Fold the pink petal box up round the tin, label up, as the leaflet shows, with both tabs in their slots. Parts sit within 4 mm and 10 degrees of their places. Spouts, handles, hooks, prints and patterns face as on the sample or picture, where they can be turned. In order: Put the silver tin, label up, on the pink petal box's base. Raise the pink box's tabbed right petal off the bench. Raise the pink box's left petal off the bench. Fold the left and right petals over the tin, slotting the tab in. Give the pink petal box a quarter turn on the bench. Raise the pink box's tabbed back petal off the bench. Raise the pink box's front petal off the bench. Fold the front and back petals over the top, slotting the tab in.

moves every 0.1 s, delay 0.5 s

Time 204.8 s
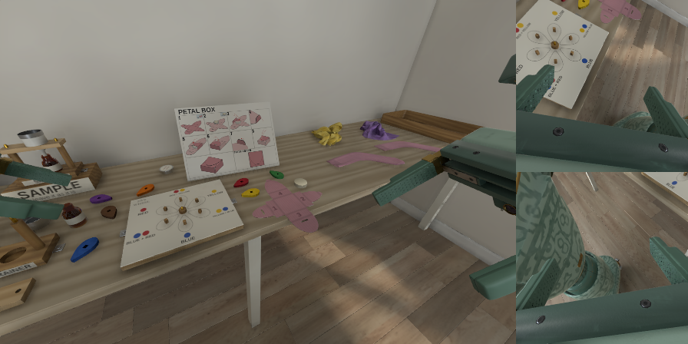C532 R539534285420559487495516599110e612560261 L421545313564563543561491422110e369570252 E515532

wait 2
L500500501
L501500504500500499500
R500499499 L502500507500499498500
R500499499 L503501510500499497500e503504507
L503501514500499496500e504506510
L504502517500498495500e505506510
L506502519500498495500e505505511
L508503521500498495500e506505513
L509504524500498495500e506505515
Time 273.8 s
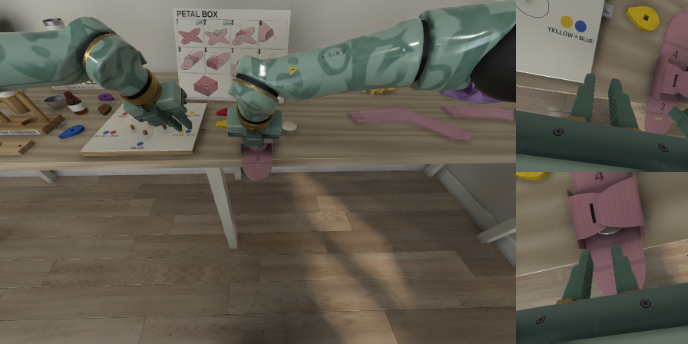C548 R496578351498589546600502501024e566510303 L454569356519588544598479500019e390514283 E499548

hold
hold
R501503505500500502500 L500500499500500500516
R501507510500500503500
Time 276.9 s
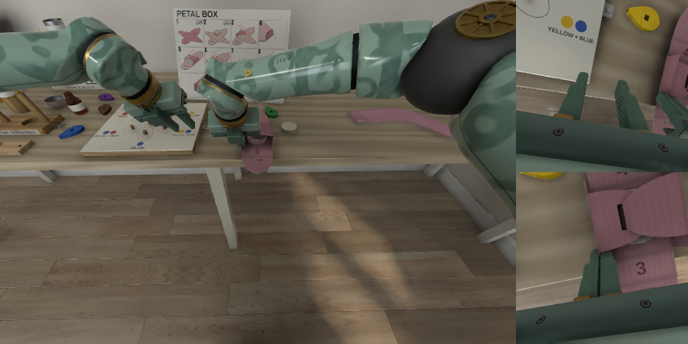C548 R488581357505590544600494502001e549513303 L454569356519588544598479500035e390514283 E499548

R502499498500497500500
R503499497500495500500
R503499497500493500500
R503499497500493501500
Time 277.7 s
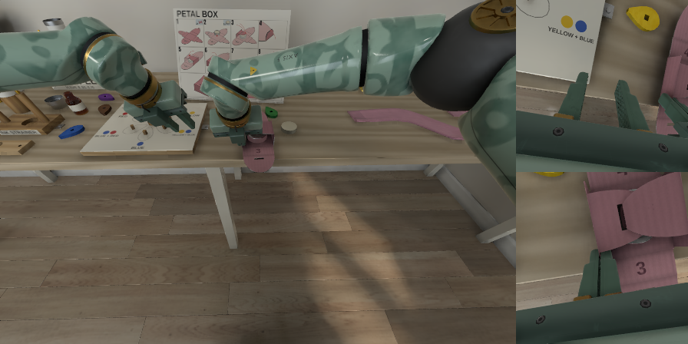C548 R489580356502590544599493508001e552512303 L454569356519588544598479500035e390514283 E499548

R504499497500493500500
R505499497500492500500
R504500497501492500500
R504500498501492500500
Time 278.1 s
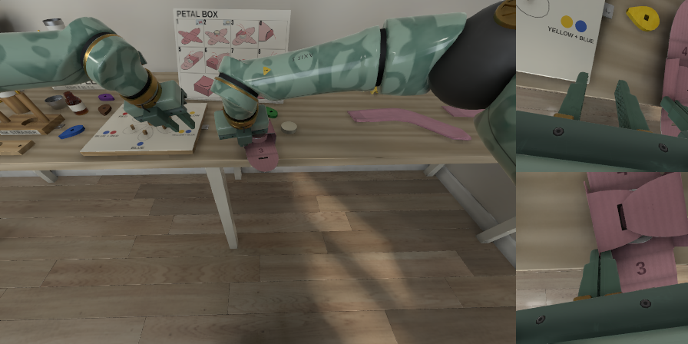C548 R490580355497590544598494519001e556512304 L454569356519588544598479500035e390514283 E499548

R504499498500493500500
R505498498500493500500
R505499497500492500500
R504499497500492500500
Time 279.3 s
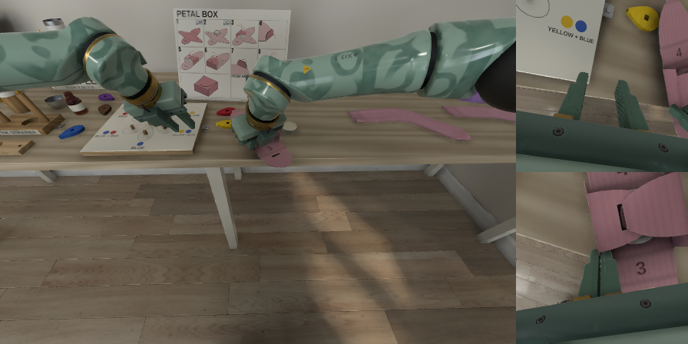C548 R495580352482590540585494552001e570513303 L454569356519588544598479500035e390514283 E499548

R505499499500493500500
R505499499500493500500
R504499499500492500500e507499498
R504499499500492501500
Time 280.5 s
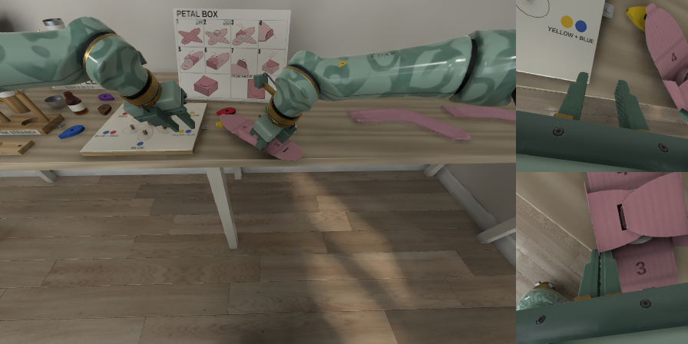C548 R501580352469590532563494578001e581515302 L454569355519588544598479500035e390514283 E499548

R505499500501493500500
R505499500501492501500
R505499500500492501500
R505499501500492500500
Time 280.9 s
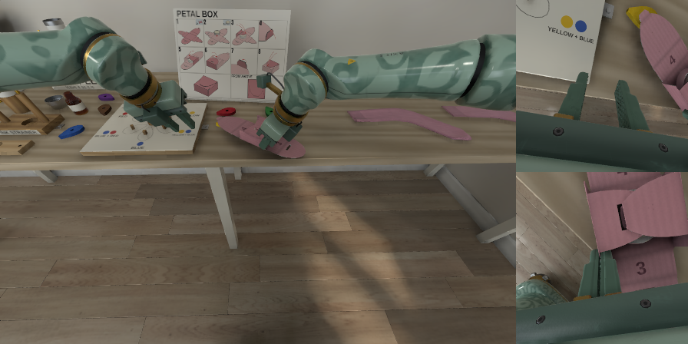C548 R503580352466590528553494584001e584516301 L454569355519588544598479500035e389514283 E499548

R504499501500492500500
R504500501500493500500
R505500501500493500500
R505499501501492500500
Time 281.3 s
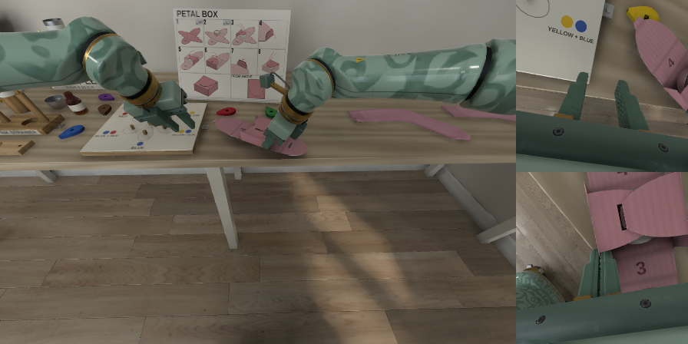C548 R505580352462589524543494590001e587518301 L454569355519588544598479500035e390514283 E499548

R504499500501492500500
R504499501500493500500
R504499502500493500500
R504499501500492500500 L501499500
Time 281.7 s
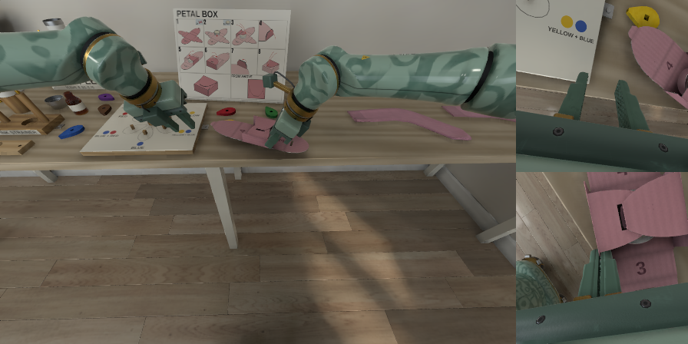C548 R507580353460590519533494594001e588520300 L454569355519588544598479500035e390514283 E499548

R505499501500492500500 L503501502
R505499502501492500500 L506503505
R504499502501493500500 L509505508
R504499502500493500500 L510505510
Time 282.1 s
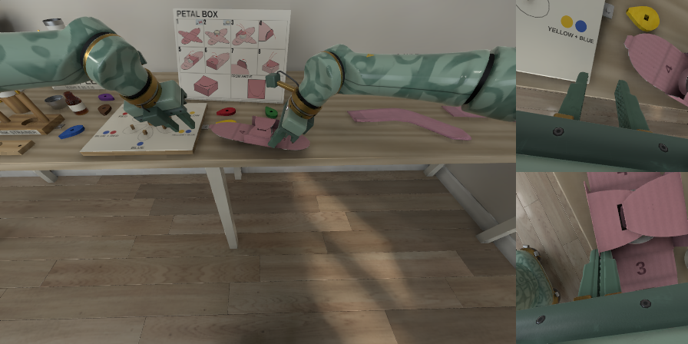C548 R509580353458590515522494597001e589521300 L454569355519588544598479500035e390514283 E499548

R503499501500493500500 L511505510
R503500501500494500500 L511506509
R502500501500496500500 L510506509
R501500500500498500500 L510505510
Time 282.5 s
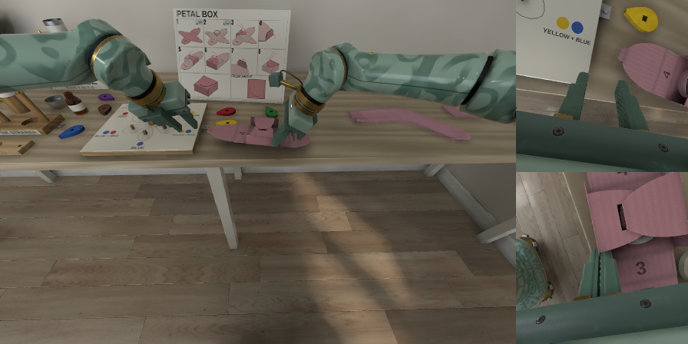C548 R511580354457590510510494599001e589522300 L455570357519588544598479500035e391514284 E499548

R500501499 L510506509
R500504499 L510506508501500501500
L505503505
L502501501
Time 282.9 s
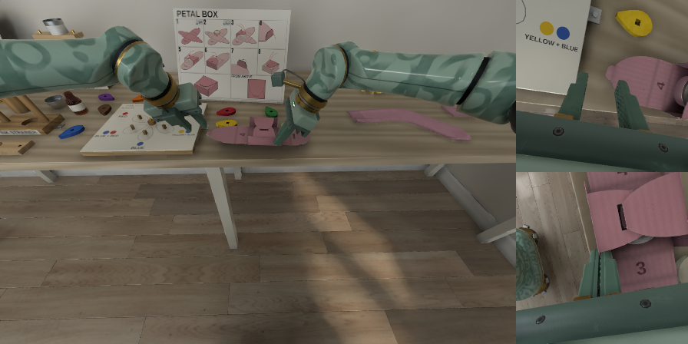C548 R512580355456590505500494600001e588523301 L460573362519588544598479500035e396516288 E499548

hold
hold
R501502500 L502505500501500501500
R501505500 L505510501502500503500
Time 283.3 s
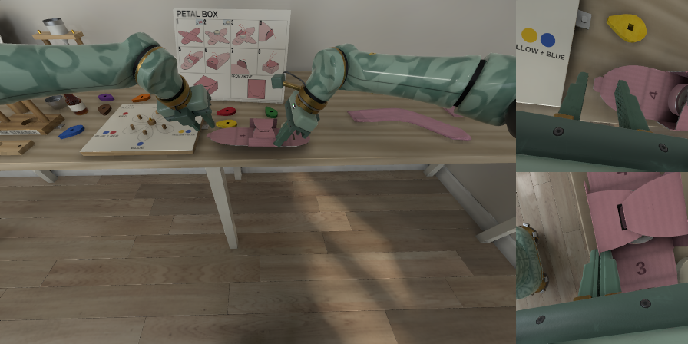C548 R512582355456590505499494600001e588524301 L464575366518588544598480500035e401517292 E499548

R500506499 L505512501502500503500
R500506499 L504510500502500503500
L502505499
hold
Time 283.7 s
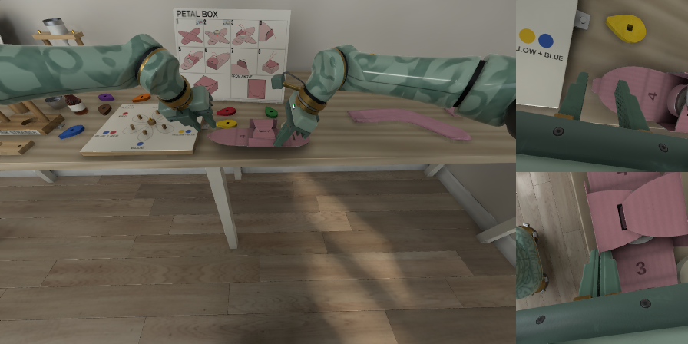C548 R512582355456590505499494600001e588524301 L464576366518588545598480500035e402517292 E499548

hold
hold
R500500499 L499508500499500499500
R500501499 L499516501498500498500e501508502
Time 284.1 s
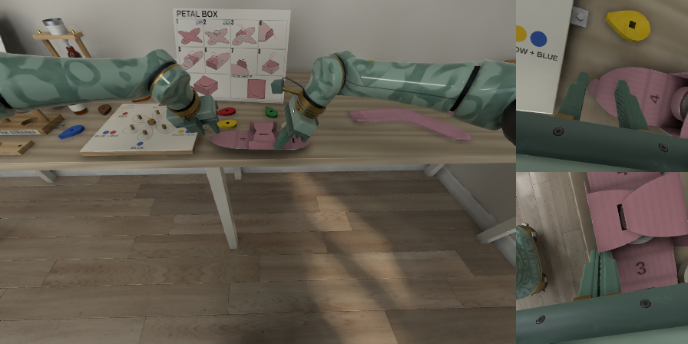C548 R513585355456590505499494600001e588525301 L466581366514587547599484500035e404519294 E499548

R500502500 L499517501498500497500e501508502
R500501500 L501511501498500498500e502506502
L502507500
L503503500
L504501499501501501500
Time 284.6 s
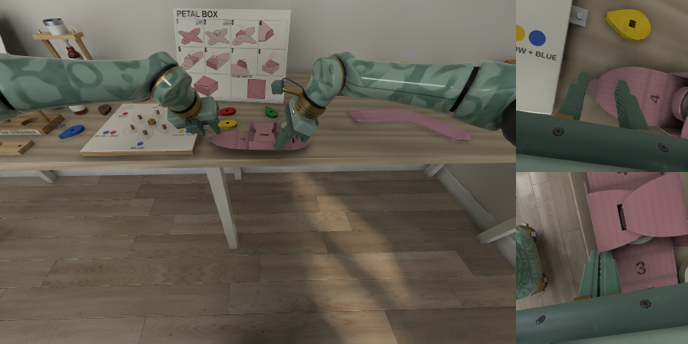C548 R513585355456590505499494600001e588526301 L466582366515587546599484500035e404520294 E499548

L505500499501501503500
L505499499500500507500
L505499499500500511500
L506500499500500514500
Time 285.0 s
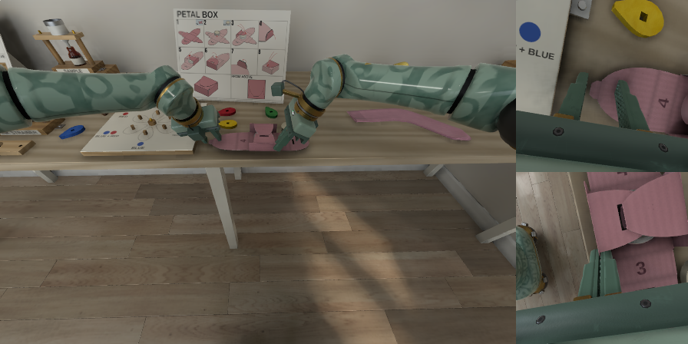C548 R513586355456590505499494600001e588526301 L467588367517588544598481501035e405523295 E499548

L506500499500500515500
L506498499500500512500
L506498498499500508500
L506499499499500505500
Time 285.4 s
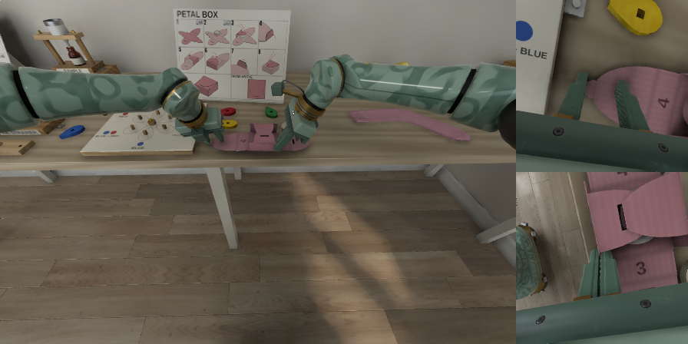C548 R513586355457590505499494600001e588526301 L468589367513589544599486500035e408522297 E499548

L506500499
L505500499500500495500
L505501499500500490500
L503503499500500489500
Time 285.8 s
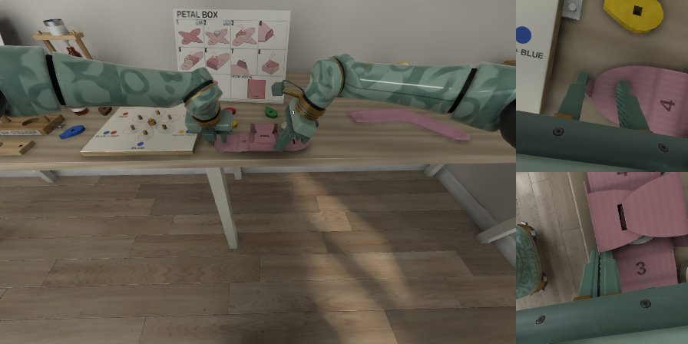C548 R513586355457590505499494600001e588526302 L470589367494589544600506500035e418517300 E499548

L502504499500500490500
L501503499500500494500
hold
hold
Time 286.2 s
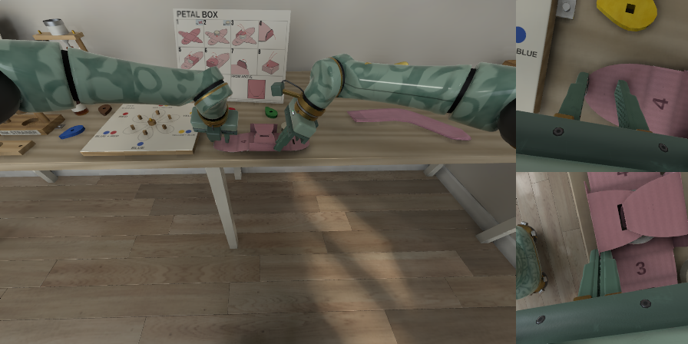C548 R513586355457590505499494600001e588526301 L472588367492590544600508500034e421517300 E499548

L499498499500500499500
L497494499500500497500
L493493500500500493500
L491494500500500489500
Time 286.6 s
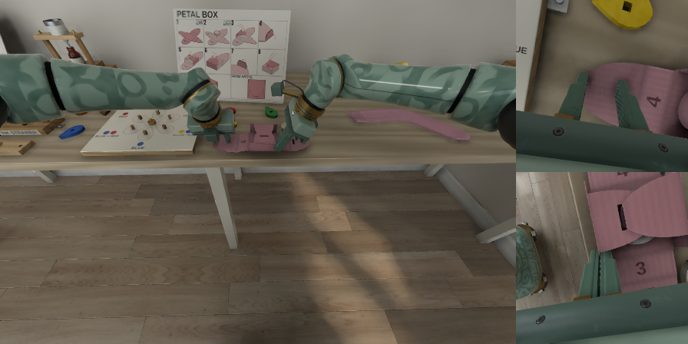C548 R513586355457590505499494600001e588526302 L473589367504590544600495500034e416520299 E499548

L492499499500500488500
L495502499500500490500
L499503500500500494500
L502502500
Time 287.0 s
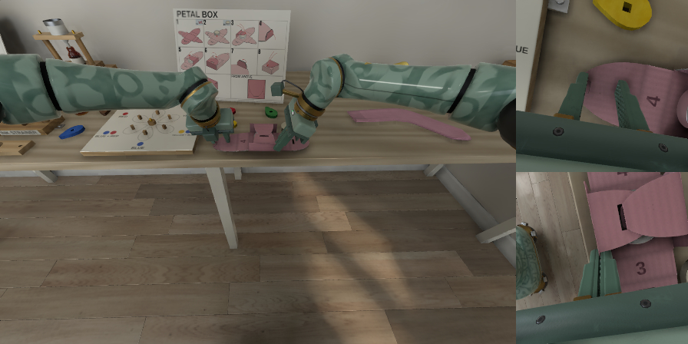C548 R513586355457590505499494600001e588526301 L472588367506590544600493500035e414520299 E499548

L504501499
L505499499
L503494499
L502488499
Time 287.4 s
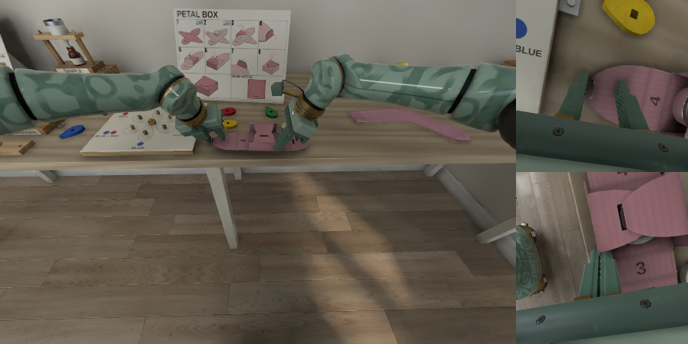C548 R513586355456590505499494600001e588526301 L470588367520588544597478500035e405524296 E499548

L502483499
L504479499
R499500499 L507477499
R499501499 L511478499500501502500
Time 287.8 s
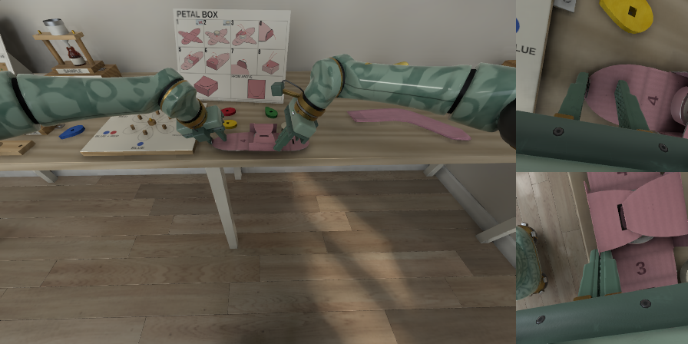C548 R513586355456590505499494600001e588526301 L471588367522587544597476500035e405525296 E499548

R499503499 L513488499500501503500
R499504500 L515500499500500504500
R499505500 L518512498498500507500
R499505499 L522518497496500510500
